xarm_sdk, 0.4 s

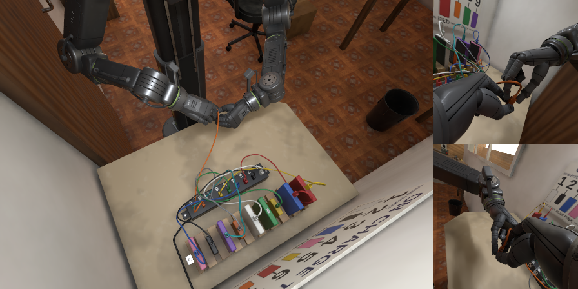R 344 -137 164, -5 34 -94, 83 54 15, 6, tips 13 26 104, 13 52 106, 5 37 62, -8 33 56, -18 33 50. L 346 -131 145, -65 -62 -44, -68 73 -2, 0, tips 13 -32 104, 13 -46 106, 5 -38 53, -9 -36 47, -19 -35 43. Base. Camera 671 -340 759, -35 25 -90, 57 82 1
right.set_servo_cartesian([343.9, -136.8, 163.8, 171.0, -17.8, 126.1])
right.set_gripper_position(65)
right.move_thumb(12.8, 25.8, 104.2)
right.move_index(13.2, 52.5, 105.6)
right.move_middle(5.4, 36.6, 62.2)
right.move_ring(-8.0, 33.4, 55.5)
right.move_little(-18.0, 33.0, 50.0)
left.set_servo_cartesian([346.2, -130.8, 145.0, -177.8, -64.0, -138.9])
left.set_gripper_position(0)
left.move_thumb(12.7, -32.0, 104.1)
left.move_index(13.5, -45.8, 106.2)
left.move_middle(5.2, -37.6, 52.8)
left.move_ring(-8.8, -35.9, 47.2)
left.move_little(-18.6, -35.0, 43.1)
base.move(0.0, 0.0, 0.0)

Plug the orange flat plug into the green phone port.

right.set_servo_cartesian([343.9, -136.9, 163.2, 171.1, -17.7, 126.1])
right.set_gripper_position(5)
right.move_thumb(12.8, 30.6, 104.3)
right.move_index(13.5, 45.3, 105.6)
right.move_middle(5.4, 36.6, 61.6)
right.move_ring(-8.0, 33.3, 55.5)
right.move_little(-17.9, 33.3, 49.5)
left.set_servo_cartesian([346.2, -130.6, 145.5, -177.6, -63.9, -138.9])
left.set_gripper_position(3)
left.move_thumb(14.5, -48.4, 97.3)
left.move_index(17.6, -25.2, 97.3)
left.move_middle(5.2, -37.6, 52.7)
left.move_ring(-9.1, -35.3, 47.7)
left.move_little(-18.4, -35.0, 43.0)
base.move(0.1, -0.1, 0.0)
